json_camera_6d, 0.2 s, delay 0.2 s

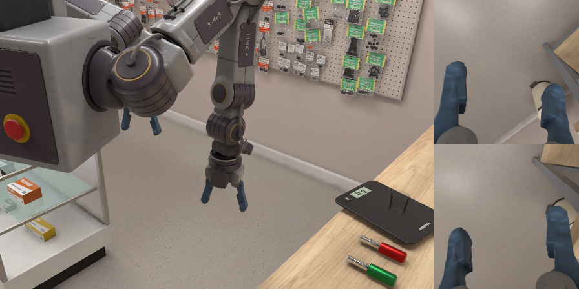R 16 124 934, -1 89 46, 94 16 -29, 72. L -188 -42 1056, -1 89 46, 94 16 -29, 72. Base. Camera 636, 1 -89 -46
{"right": {"position": [0.016, 0.124, 0.934], "rotation": [0.330, -0.429, 0.841, 0.944, 0.158, -0.290], "gripper": 0.072}, "left": {"position": [-0.188, -0.042, 1.056], "rotation": [0.330, -0.430, 0.841, 0.944, 0.158, -0.290], "gripper": 0.072}, "base": [0.000, 0.000, 0.000]}

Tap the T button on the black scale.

{"right": {"position": [0.016, 0.126, 0.935], "rotation": [0.330, -0.429, 0.841, 0.944, 0.158, -0.290], "gripper": 0.072}, "left": {"position": [-0.188, -0.040, 1.057], "rotation": [0.330, -0.429, 0.841, 0.944, 0.158, -0.290], "gripper": 0.072}, "base": [0.000, 0.000, 0.000]}
